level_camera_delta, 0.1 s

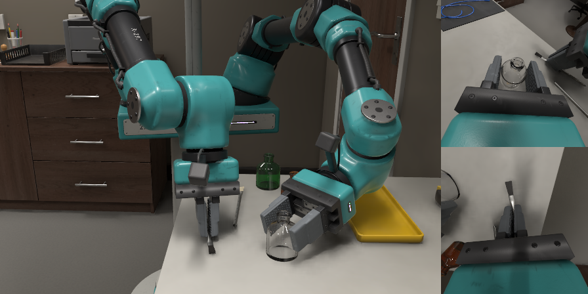R -19 344 624, 4 97 -26, -99 1 -14, 5. L 91 320 575, -74 31 -59, -63 0 78, 46. Camera 361, 0 33 95, 100 0 0

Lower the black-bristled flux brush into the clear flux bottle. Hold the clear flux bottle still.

R500501500500500500495 L500500500500500500490
